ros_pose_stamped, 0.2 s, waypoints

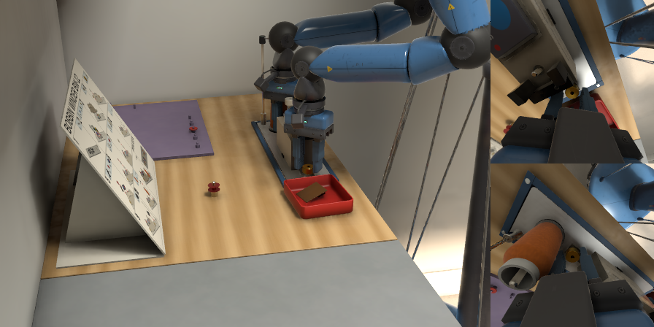R 399 39 858, 0 0 -100, -100 0 0, 30. L 247 219 859, 0 -1 -100, -100 -1 0, 33. Base. Camera -351 1471 1480, 47 -78 -41, -86 -51 -3
right_pose: {position: {x: 0.3987, y: 0.0386, z: 0.8576}, orientation: {x: 0.707, y: -0.707, z: 0.000, w: 0.001}}
right_gripper: {position: 0.0302}
left_pose: {position: {x: 0.2466, y: 0.2191, z: 0.8589}, orientation: {x: 0.710, y: -0.705, z: 0.002, w: 0.002}}
left_gripper: {position: 0.0332}
base: {forward: 0.0000, left: 0.0000, turn_left: 0.000}

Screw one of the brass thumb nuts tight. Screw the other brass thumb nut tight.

right_pose: {position: {x: 0.3990, y: 0.0385, z: 0.8585}, orientation: {x: 0.831, y: -0.556, z: 0.001, w: 0.000}}
right_gripper: {position: 0.0352}
left_pose: {position: {x: 0.2466, y: 0.2195, z: 0.8596}, orientation: {x: 0.832, y: -0.555, z: 0.002, w: 0.001}}
base: {forward: 0.0001, left: -0.0001, turn_left: 0.000}
